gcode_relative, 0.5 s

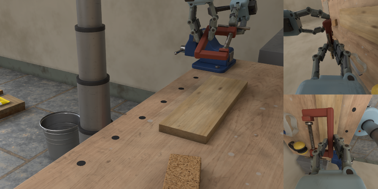R 553 -166 188, 14 11 -98, -98 -13 -15, 17. L 606 -88 206, 14 -95 -29, 17 31 -93, 17. Camera 867 -1009 393, -48 78 -39, 85 52 0

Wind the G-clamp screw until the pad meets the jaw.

T1 G91 G1 X0.0 Y0.0 Z0.0 A0.0 B0.0 C0.0 S0.5
T2 G91 G1 X0.2 Y0.2 Z0.1 A-1.8 B40.7 C12.3 S60.4
